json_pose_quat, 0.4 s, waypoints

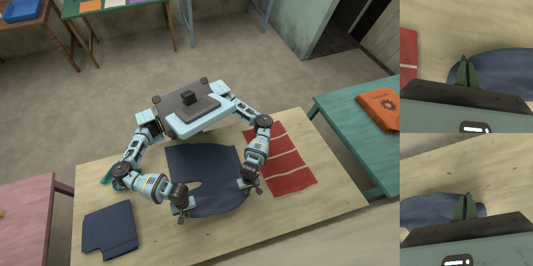R 627 -251 989, 30 -5 -95, -19 -98 -1, 5. L 658 99 904, 28 -5 -96, -19 -98 -1, 5. Base. Camera 782 -213 2000, -47 20 -86, 45 89 -4
{"right": {"position": [0.627, -0.251, 0.989], "rotation": [0.011, 0.984, -0.093, 0.152], "gripper": 0.005}, "left": {"position": [0.658, 0.099, 0.904], "rotation": [0.009, 0.985, -0.097, 0.144], "gripper": 0.005}, "base": [0.000, 0.000, 0.000]}

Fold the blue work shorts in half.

{"right": {"position": [0.596, -0.245, 1.011], "rotation": [0.014, 0.983, -0.091, 0.156], "gripper": 0.006}, "left": {"position": [0.650, 0.101, 0.912], "rotation": [0.009, 0.985, -0.095, 0.145], "gripper": 0.000}, "base": [-0.001, 0.000, 0.000]}
